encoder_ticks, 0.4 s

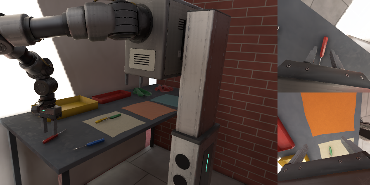R joints 101 32 -117 123 -67 -4 89, 429 -222 182, 0 0 -100, -100 0 0, 110. L joints 81 49 -119 109 -57 -16 76, 419 351 45, 0 0 -100, 94 35 0, 43. Torso joints 805. Base. Camera -392 718 448, 62 -75 -25, -76 -64 4
3191,2409,720,3452,1282,2002,3059,110,2974,2608,694,3285,1396,1864,2918,43,805,0,0,2048

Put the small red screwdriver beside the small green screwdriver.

3191,2410,719,3451,1282,2002,3058,110,2932,2614,689,3248,1436,1851,2872,43,805,0,0,2048
